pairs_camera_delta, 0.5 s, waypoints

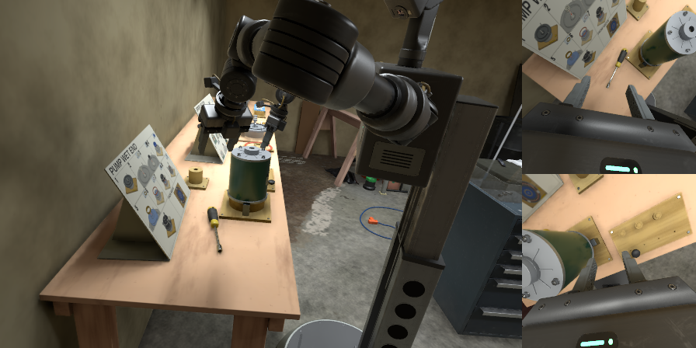R 16 -118 1259, -37 87 34, 22 -27 94, 46. L -111 -68 790, -33 60 73, 88 -10 47, 65. Base. Camera 575, 10 -92 -39

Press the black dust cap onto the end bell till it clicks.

R: position x=+35 y=+80 z=+86 rotation rx=+6.4 ry=-33.4 rz=-2.5 | L: position x=+0 y=+0 z=+0 | base forward=+0 left=+0 turn_left=+0.0
